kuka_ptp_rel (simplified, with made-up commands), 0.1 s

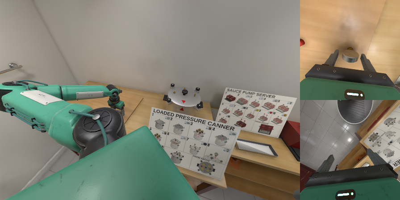R joints 106 44 -82 129 -69 97 -93, 397 -148 1146, 0 0 -100, 0 100 0, 110. L joints 88 127 -113 117 -101 67 26, 177 646 858, 0 -1 -100, 56 -83 1, 72. Torso joints 654. Base. Head 57 41. Camera 98 72 1453, 41 63 -66, 84 -54 0

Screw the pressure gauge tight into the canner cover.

L: PTP_REL {A1 0.02, A2 -0.01, A3 -0.05, A4 -0.18, A5 0.09, A6 0.01, A7 0.30}
L: GRIP(32.3)
